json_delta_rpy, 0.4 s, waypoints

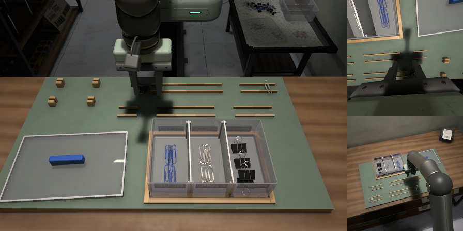R 596 -21 103, 1 0 -100, 0 -100 0, 40. Camera 1021 41 519, -64 0 -77, 0 100 0

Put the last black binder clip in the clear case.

{"arm": {"position": {"x": -75.7, "y": -25.0, "z": -30.3}, "rotation": {"roll": 0.0, "pitch": 0.3, "yaw": 0.0}}}
